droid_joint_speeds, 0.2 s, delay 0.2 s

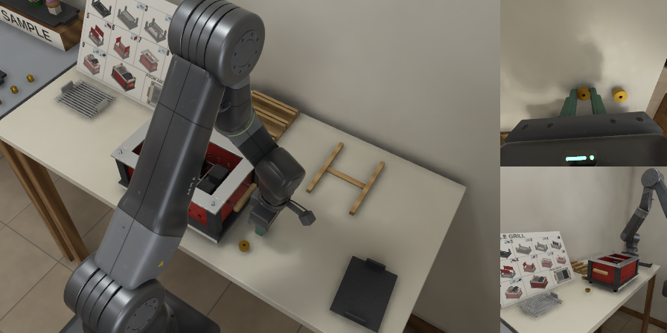R joints 4 46 107 16 29 -109, 433 -57 16, 0 14 -99, -100 -1 0, 25. Torso joints 533. Base. Camera -95 -343 984, 53 33 -78, 55 -84 2

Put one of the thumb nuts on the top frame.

[0.02, -0.50, -0.08, -0.18, 0.61, -0.01, 1.00, -0.001, 0.000, 0.000, 0.00]
